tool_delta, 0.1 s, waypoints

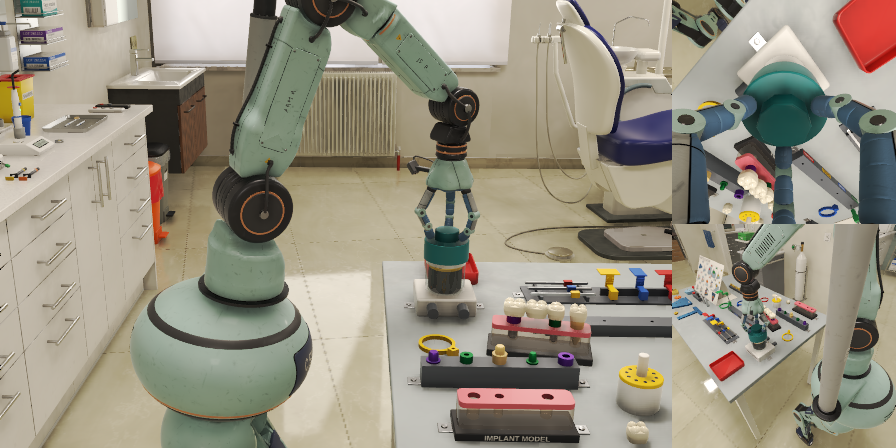R 223 513 1497, 0 100 0, 95 0 31, 56, tips 0 -36 147, 31 18 146, -31 18 146. Base. Camera 1540, 0 32 95, 100 0 0

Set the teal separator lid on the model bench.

R500500500500500566499t500503500i498498500m502499500 B500499500
